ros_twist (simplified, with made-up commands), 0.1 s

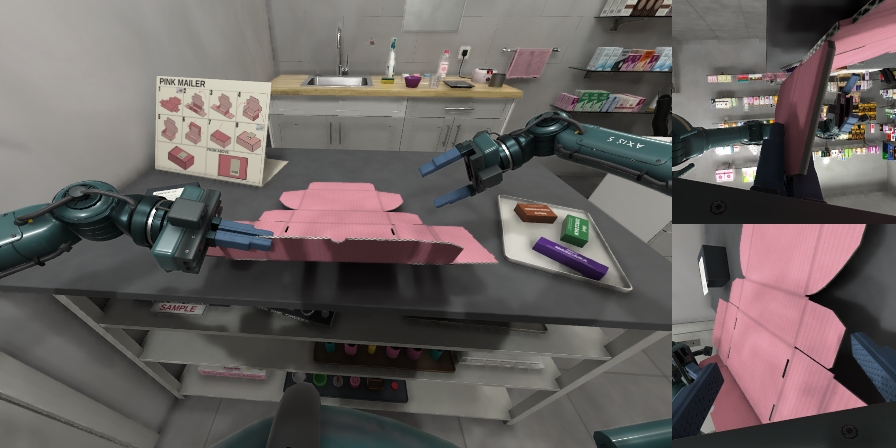R 535 -270 129, 12 83 -54, 21 -55 -81, 110. L 388 62 150, -7 -96 -28, 95 -15 27, 3. Camera 114 -11 393, 77 -10 -63, -12 -99 0

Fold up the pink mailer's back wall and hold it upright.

right_twist: {linear: {x: 0.014, y: 0.021, z: -0.105}, angular: {x: 0.59, y: -0.25, z: 0.13}}
right_gripper: {position: 0.110}
left_twist: {linear: {x: 0.000, y: 0.000, z: 0.000}, angular: {x: 0.00, y: 0.00, z: 0.00}}
left_gripper: {position: 0.000}
